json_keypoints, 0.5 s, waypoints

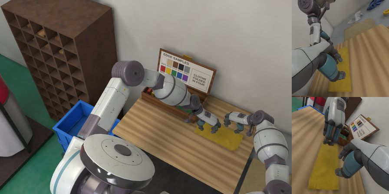R 855 -235 100, 8 6 -99, 29 95 8, 42, tips 21 27 153, 30 89 155, 6 90 155. L 770 -115 97, 9 -3 -100, -32 94 -6, 42, tips 21 -27 153, 30 -89 155, 6 -89 154. Base. Camera -220 -305 1524, 54 34 -77, 52 -85 -1
{"right": {"points": [844.9, -242.2, 219.6, 845.9, -264.9, 97.8, 864.2, -205.6, 102.8], "thumb": [21.4, 26.8, 153.4], "index": [29.9, 89.3, 154.6], "middle": [5.8, 89.5, 154.8]}, "left": {"points": [758.9, -111.4, 216.4, 759.5, -85.9, 95.1, 779.6, -144.4, 98.7], "thumb": [21.1, -27.0, 152.8], "index": [29.9, -89.2, 154.7], "middle": [5.8, -89.4, 154.4]}, "base": [0.0, 0.0, 0.000]}

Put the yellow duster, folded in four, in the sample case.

{"right": {"points": [881.2, -171.2, 170.9, 882.5, -204.4, 51.5, 881.9, -142.1, 50.4], "thumb": [21.5, 27.2, 153.4], "middle": [5.8, 88.8, 154.7]}, "left": {"points": [787.1, -177.3, 168.9, 786.3, -143.3, 49.7, 786.9, -205.5, 48.1], "thumb": [21.2, -26.7, 152.9], "index": [29.9, -89.6, 154.7]}, "base": [-0.2, -0.1, 0.000]}
